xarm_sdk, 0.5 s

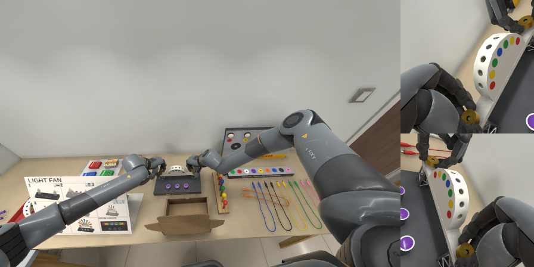R 560 -47 110, -1 1 -100, 81 58 -1, 17, tips 15 29 123, 25 62 125, 6 63 125, -13 41 58. L 585 139 109, -1 1 -100, -81 58 1, 17, tips 18 -28 123, 25 -62 124, 6 -61 124, -13 -42 57. Base. Camera 133 -13 782, 73 -13 -67, -17 -99 0
right.set_servo_cartesian([560.0, -46.5, 109.8, -179.5, -0.7, 125.6])
right.set_gripper_position(150)
right.move_thumb(15.1, 29.2, 123.3)
right.move_index(24.9, 62.3, 124.6)
right.move_middle(5.6, 63.2, 124.8)
right.move_ring(-13.4, 41.4, 57.7)
left.set_servo_cartesian([585.2, 139.4, 109.2, 179.2, 0.2, -125.7])
left.set_gripper_position(149)
left.move_thumb(18.0, -28.3, 123.3)
left.move_index(24.9, -62.0, 124.3)
left.move_middle(5.6, -61.0, 123.8)
left.move_ring(-13.4, -41.5, 57.5)
base.move(0.0, 0.0, 0.0)

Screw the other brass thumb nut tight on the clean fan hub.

right.set_servo_cartesian([561.3, -45.6, 112.0, -179.4, -0.2, 82.6])
right.set_gripper_position(18)
right.move_thumb(19.0, 49.8, 116.5)
right.move_index(24.0, 52.2, 120.7)
right.move_middle(5.6, 53.0, 120.1)
right.move_ring(-13.5, 43.0, 56.5)
left.set_servo_cartesian([586.8, 142.3, 109.1, 179.3, -0.5, -168.6])
left.set_gripper_position(18)
left.move_thumb(19.3, -48.1, 117.0)
left.move_index(24.0, -53.0, 121.4)
left.move_middle(5.6, -52.9, 120.2)
left.move_ring(-13.3, -41.6, 57.3)
base.move(-0.1, 0.0, 0.0)
